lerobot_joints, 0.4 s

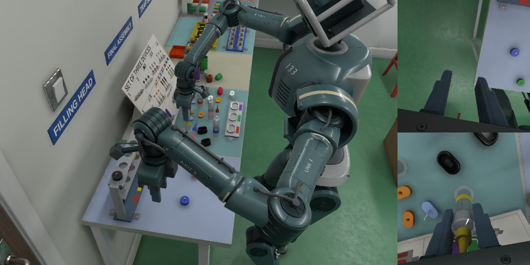R joints 93 30 -116 95 -89 65 -112, 460 -136 92, -2 0 -100, 9 100 0, 25. L joints 100 75 -82 99 95 -106 20, 417 418 325, 1 0 -100, -9 -100 0, 32. Torso joints 449. Base. Camera 244 899 991, 12 -72 -69, -99 -16 0
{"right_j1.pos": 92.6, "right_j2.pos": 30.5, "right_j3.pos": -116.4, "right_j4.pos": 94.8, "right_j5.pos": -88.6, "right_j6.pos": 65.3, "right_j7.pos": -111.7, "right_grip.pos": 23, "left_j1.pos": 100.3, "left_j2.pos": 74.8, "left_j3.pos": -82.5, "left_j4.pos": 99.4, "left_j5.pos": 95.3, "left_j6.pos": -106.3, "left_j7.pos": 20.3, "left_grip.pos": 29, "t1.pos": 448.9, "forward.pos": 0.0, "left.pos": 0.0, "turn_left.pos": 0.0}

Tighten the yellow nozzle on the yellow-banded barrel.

{"right_j1.pos": 90.3, "right_j2.pos": 29.6, "right_j3.pos": -117.1, "right_j4.pos": 93.0, "right_j5.pos": -90.0, "right_j6.pos": 63.6, "right_j7.pos": -111.8, "right_grip.pos": 14, "left_j1.pos": 100.2, "left_j2.pos": 74.5, "left_j3.pos": -82.6, "left_j4.pos": 99.1, "left_j5.pos": 95.2, "left_j6.pos": -106.3, "left_j7.pos": 20.2, "left_grip.pos": 29, "t1.pos": 448.8, "forward.pos": 0.0, "left.pos": -0.2, "turn_left.pos": 0.0}
